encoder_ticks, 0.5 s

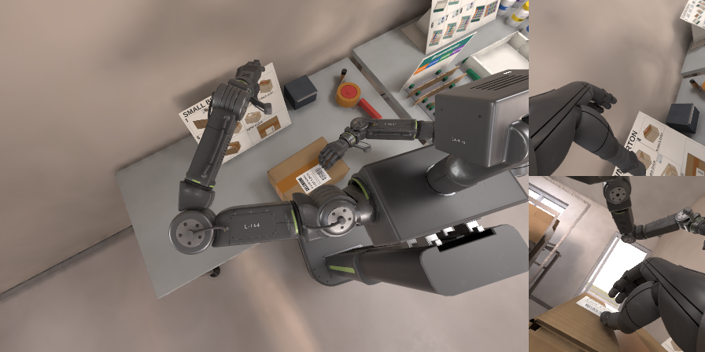R joints 32 27 -75 91 -38 56 81, 273 86 150, -45 70 -55, -14 55 82, 21, tips 13 20 104, 17 53 105, 3 53 105, -11 53 102, -23 55 92. L joints 126 85 -106 124 92 -48 14, 477 269 461, 30 -17 -94, -81 47 -34, 81, tips 13 10 103, 18 -89 104, 4 -89 105, -11 -90 102, -24 -88 86. Torso joints 810. Base. Camera 0 348 1061, 33 -2 -95, -29 -95 -8
2417,2355,1200,3078,1616,2690,2968,21,13,20,104,17,53,105,3,53,105,-11,53,102,-23,55,92,3480,3019,842,3463,3092,1496,2203,81,13,10,103,18,-89,104,4,-89,105,-11,-90,102,-24,-88,86,810,0,0,2048

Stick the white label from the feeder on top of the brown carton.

2446,2428,1218,3168,1637,2687,3016,16,13,25,104,18,54,105,4,53,106,-11,53,102,-23,55,92,3480,3019,842,3463,3092,1496,2203,81,13,10,104,18,-88,104,4,-90,105,-11,-90,102,-24,-88,86,810,0,0,2048
